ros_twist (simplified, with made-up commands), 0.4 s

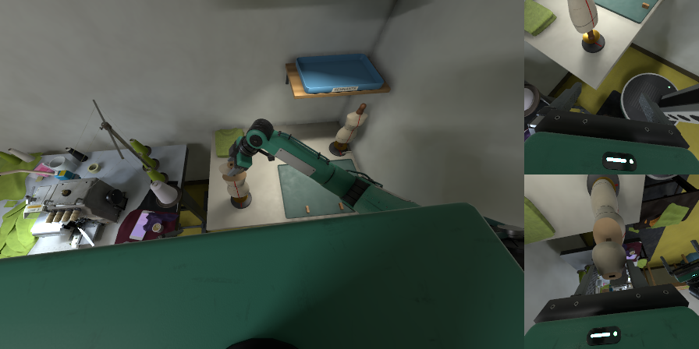R 499 57 332, 2 56 -83, -100 3 -1, 55. L 248 254 206, 39 -54 -74, -89 -42 -16, 110. Base. Camera 119 -23 915, 49 -5 -87, -12 -99 -1

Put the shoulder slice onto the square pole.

right_twist: {linear: {x: 0.001, y: 0.001, z: -0.024}, angular: {x: 0.00, y: 0.00, z: 0.00}}
right_gripper: {position: 0.045}
left_twist: {linear: {x: 0.000, y: 0.000, z: 0.000}, angular: {x: 0.00, y: 0.00, z: 0.00}}
left_gripper: {position: 0.110}
cmd_vel: {linear: {x: 0.000, y: 0.000}, angular: {z: 0.000}}
